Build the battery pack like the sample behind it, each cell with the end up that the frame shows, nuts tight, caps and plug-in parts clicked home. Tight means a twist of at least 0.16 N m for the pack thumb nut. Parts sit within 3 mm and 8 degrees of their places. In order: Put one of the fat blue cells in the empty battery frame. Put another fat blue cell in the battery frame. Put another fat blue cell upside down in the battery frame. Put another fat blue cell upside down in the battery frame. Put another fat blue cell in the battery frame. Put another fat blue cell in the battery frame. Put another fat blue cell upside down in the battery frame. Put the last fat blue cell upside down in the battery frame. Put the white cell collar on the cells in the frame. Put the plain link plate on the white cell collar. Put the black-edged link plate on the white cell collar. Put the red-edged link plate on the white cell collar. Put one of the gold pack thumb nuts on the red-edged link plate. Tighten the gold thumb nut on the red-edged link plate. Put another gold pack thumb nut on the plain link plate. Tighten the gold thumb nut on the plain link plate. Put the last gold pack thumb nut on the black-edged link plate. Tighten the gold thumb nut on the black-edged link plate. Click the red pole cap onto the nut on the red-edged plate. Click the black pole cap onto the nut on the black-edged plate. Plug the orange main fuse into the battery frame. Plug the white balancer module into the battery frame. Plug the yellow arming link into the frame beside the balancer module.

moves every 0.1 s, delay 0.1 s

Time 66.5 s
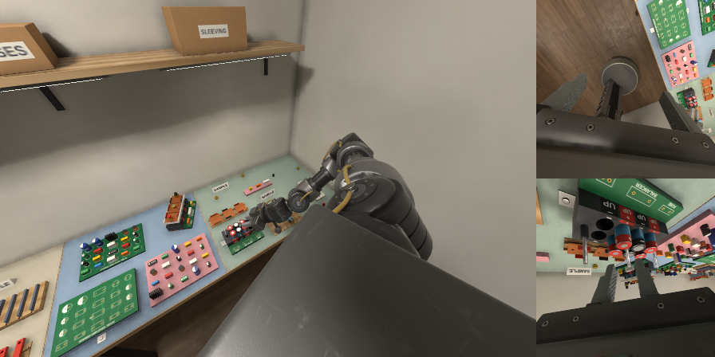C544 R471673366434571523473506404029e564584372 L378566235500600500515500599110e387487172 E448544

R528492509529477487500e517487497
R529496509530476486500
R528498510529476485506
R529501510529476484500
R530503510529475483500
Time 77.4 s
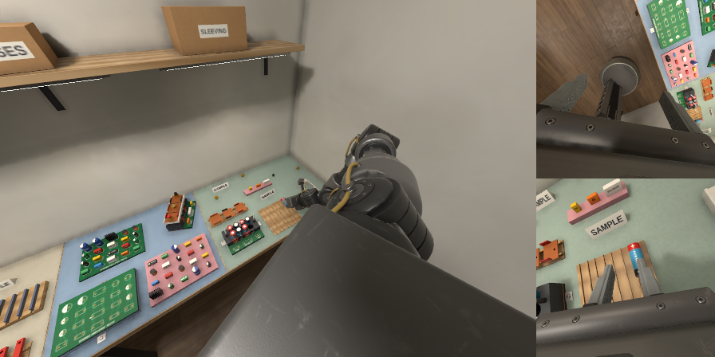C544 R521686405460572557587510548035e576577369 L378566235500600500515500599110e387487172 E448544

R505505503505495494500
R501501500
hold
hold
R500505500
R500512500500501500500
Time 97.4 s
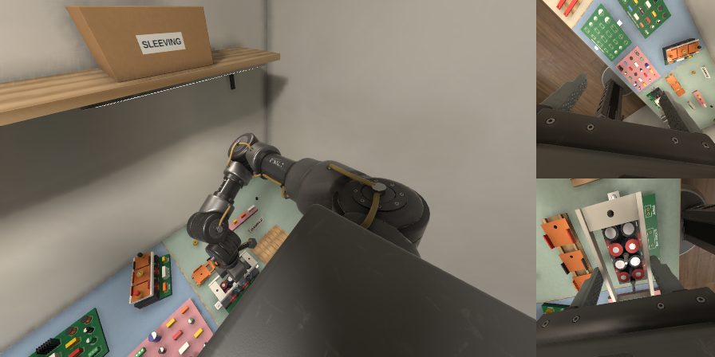C544 R465674311500600500572500431069e482582365 L378566235500600500515500599110e387487172 E448544

hold
R500502499
R500504499
R501506500
R501507500
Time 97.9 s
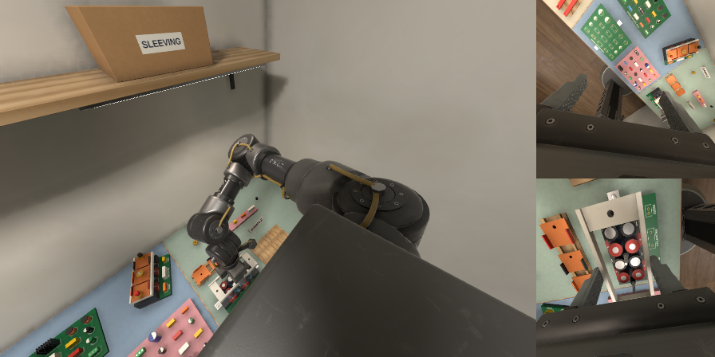C544 R465675311500600500572500431069e482582365 L378566235500600500515500599110e387487172 E448544

R501509500
R500510500
R500512500
R500514500
R500513500
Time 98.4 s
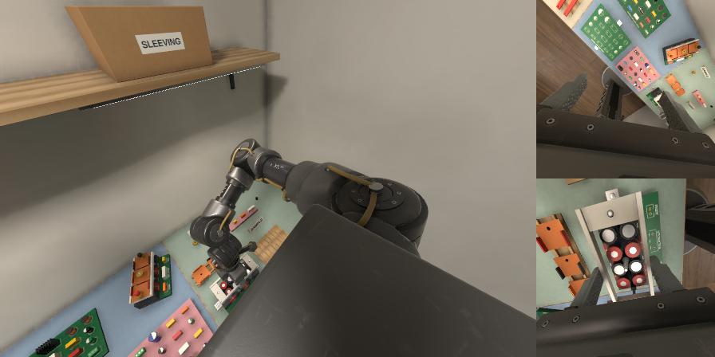C544 R466680311500600499572500431069e484586364 L378566235500600500514500599110e387487172 E448544

R500511500
R501509500
R500506500
R500503500
hold
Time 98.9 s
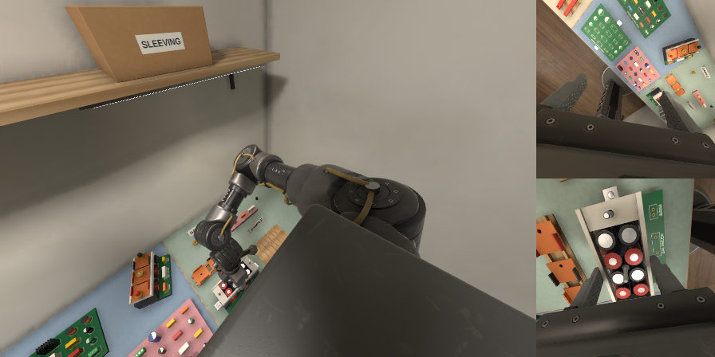C544 R466686311500600500572500431069e485590363 L378566235500600500514500599110e387487172 E448544

hold
hold
R500500500500500500510
R500500500500500500509
hold
hold
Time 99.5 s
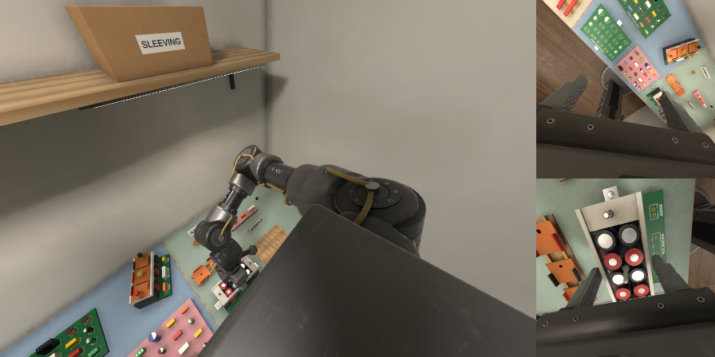C544 R466686311500600500572500431079e485591363 L378566235500600500515500599110e387487172 E448544

R500496500
R500489500
R495479501500500500496
R485469503
R472473506500500500496e483473499
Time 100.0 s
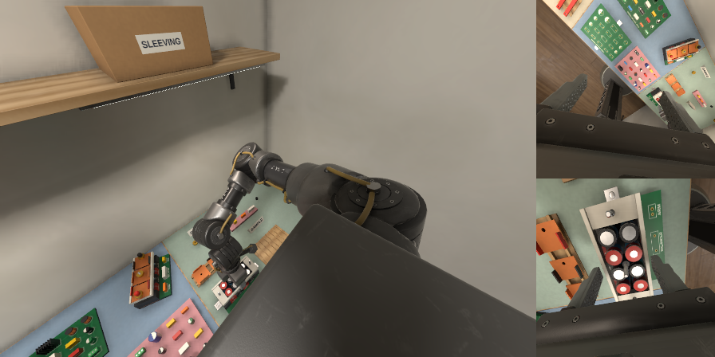C544 R465681311500600500572500431074e484588364 L378566235500600500515500599110e387487172 E448544

R458490509e482483494
R449507511e481496487
R446517512
R451523511
R457527510
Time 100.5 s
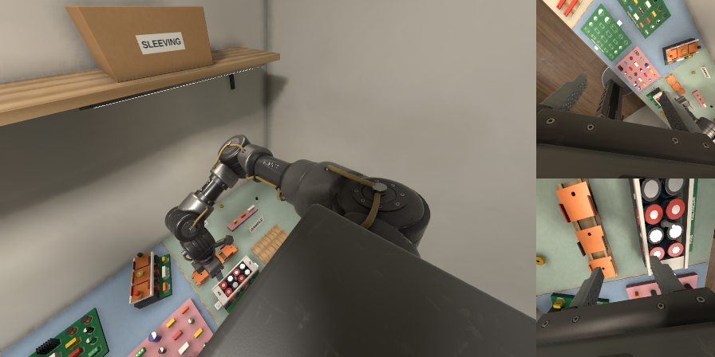C544 R443678316500600500572500431070e475581360 L378566235500600500514500599110e387487172 E448544

R466525508501499501497
R477519505
R488511503
R496505501500500500500
hold
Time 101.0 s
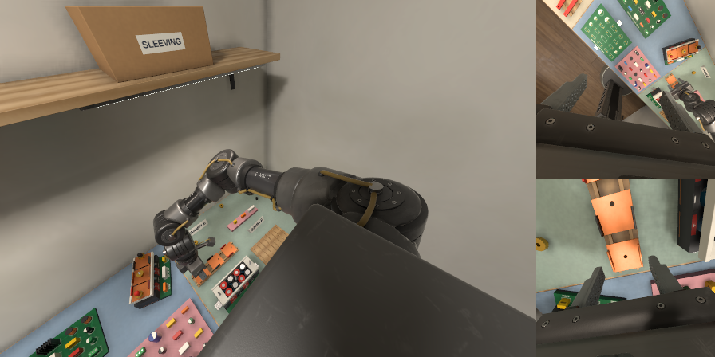C544 R428689320500600500573500431067e468587351 L378566235500600500515500599110e387487172 E448544

hold
hold
hold
hold
R500505500
R500511499
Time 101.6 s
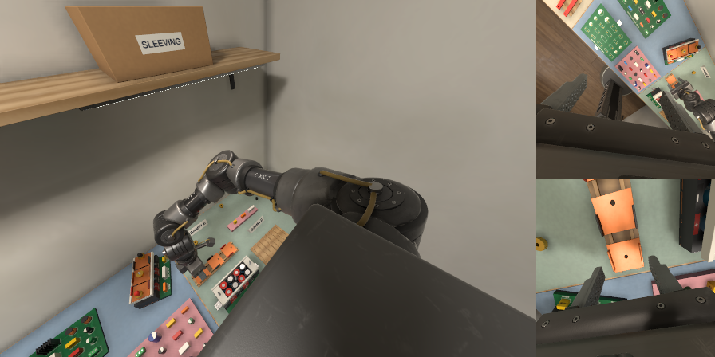C544 R427689320500600500573500431067e468587351 L378566235500600500514500599110e387487172 E448544

R500515499
R500517500500501500500
R500515500
R500511500
R500506499
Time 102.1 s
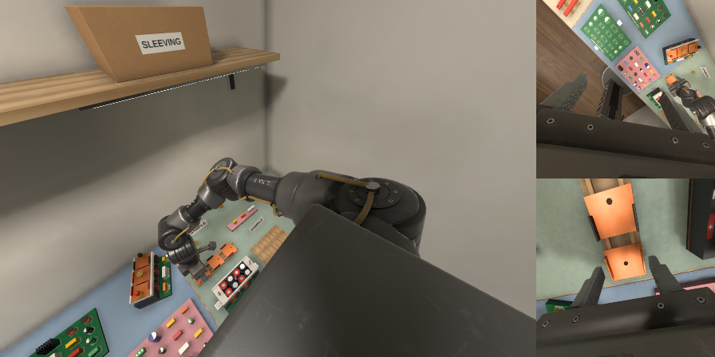C544 R427696320500600500572500431067e468592348 L378566235500600500514500599110e387487172 E448544

hold
hold
R501499501500500500460
R500500501500500500460
R500500500500500500460
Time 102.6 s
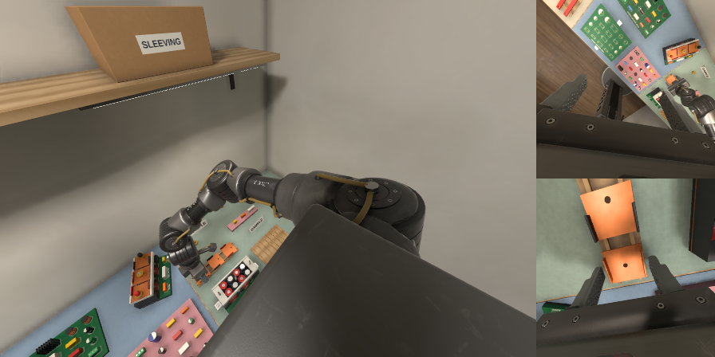C544 R427698319500600500572500431063e468593348 L378566235500600500514500599110e387487172 E448544

R500500499500500500490
R500500500500500500490
R500500500500500500490
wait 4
R500493500e499493503
R502485499e500488507
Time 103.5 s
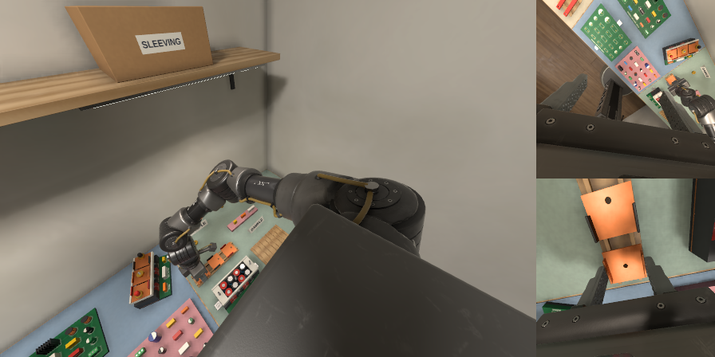C544 R427698319500600500572500431055e468593348 L378566235500600500515500599110e387487172 E448544

R512475497e505483515
R524468495e511481521
R535465493e516481524
R542465491e517482523
R546467490e517484521
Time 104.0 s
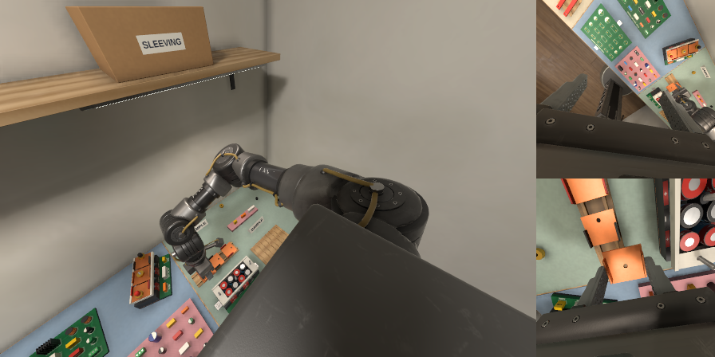C544 R438683317500600500572500431055e472585356 L378566235500600500514500599110e387487172 E448544

R547471490e516487518
R547481490e514493513
R545492490
R534499492
R522502495
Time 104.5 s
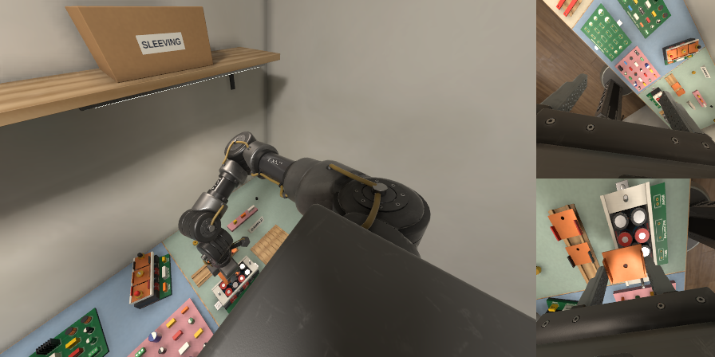C544 R462673312500600500572500431055e480580364 L378566235500600500514500599110e387487172 E448544

R510502498500499500500
hold
R499500500500500500500
hold
hold
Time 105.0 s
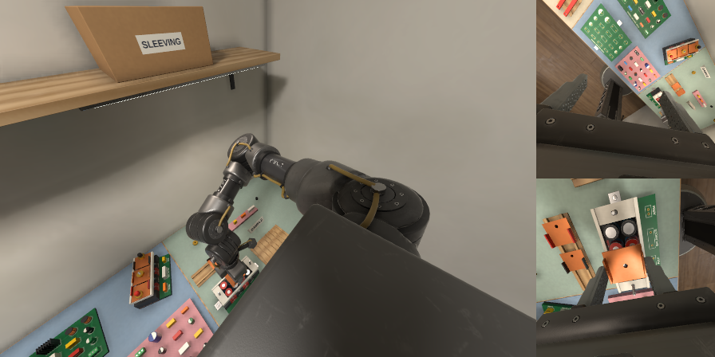C544 R466673311500600500573500431055e482582364 L378566235500600500514500599110e387487172 E448544

R501502500
R501504500
R500506500
R500506500
R500509500
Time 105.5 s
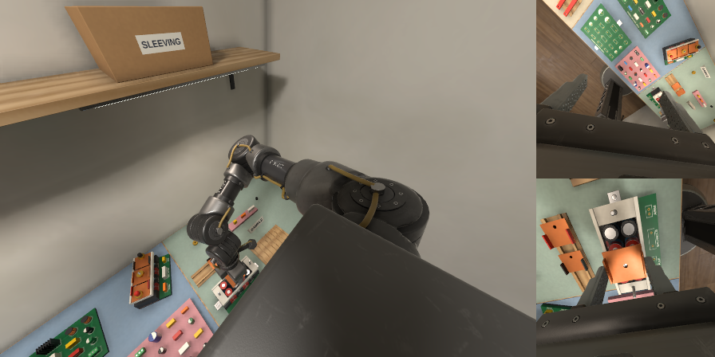C544 R465675311500600500573500431055e482583364 L378566235500600500515500599110e386487172 E448544

R500511500
R500512500
R501512500
R500510500
R500507500
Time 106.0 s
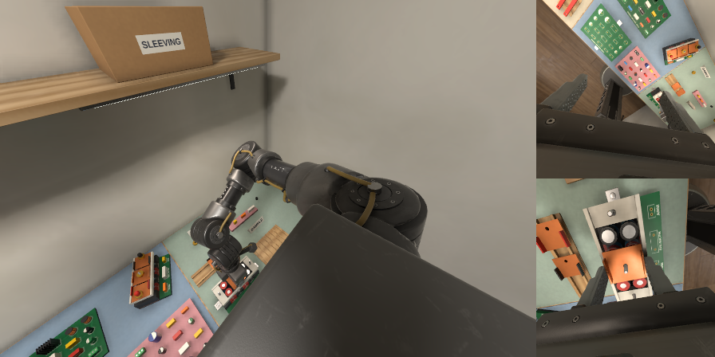C544 R466681311500600500573500431055e484587363 L378566235500600500515500599110e387487172 E448544

hold
hold
hold
R501500500500500500510
R500500500500500500508
hold
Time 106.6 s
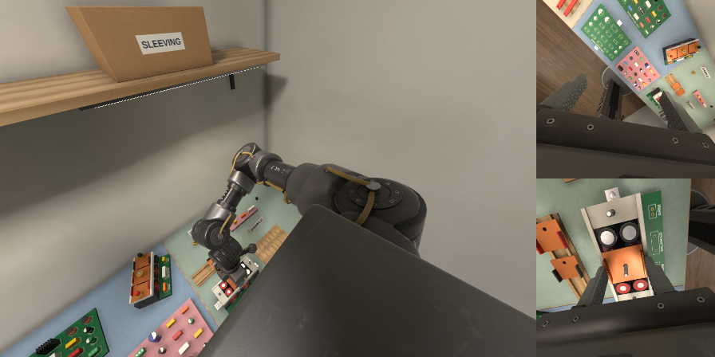C544 R465683311500600500573500431059e485589363 L378566235500600500515500599110e387487172 E448544

hold
R500499500
R500494500
R499488501500500500504
R492480505
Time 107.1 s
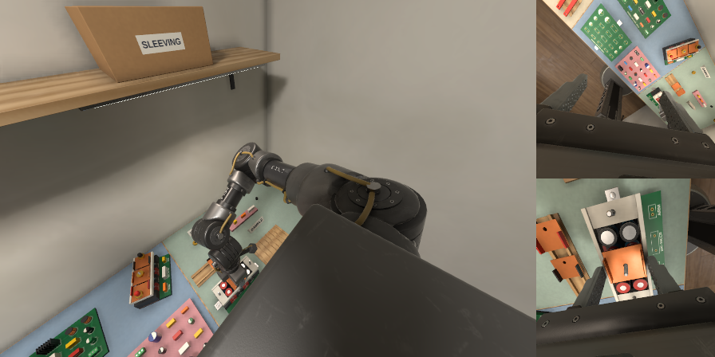C544 R465682311500600500573500431063e484588363 L378566235500600500514500599110e387487172 E448544

R484476511
R472485520e496478505
R463500526e497487503
R461515527500499500500e497500498
R464525526e496510494
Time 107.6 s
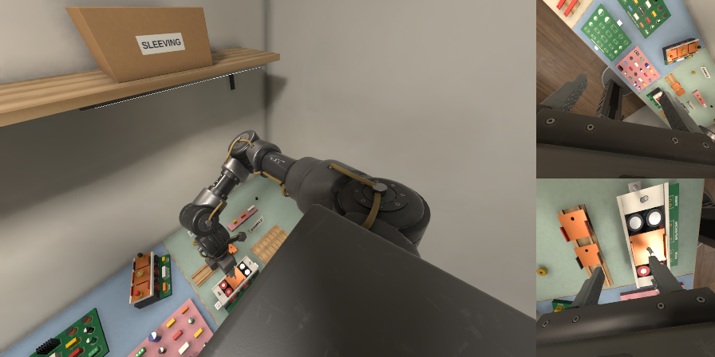C544 R454675319500600500573500431067e482579366 L378566235500600500515500599110e386487172 E448544

R468529523e494513491
R473528519e492513490
R481521513
R489513508
R495505503
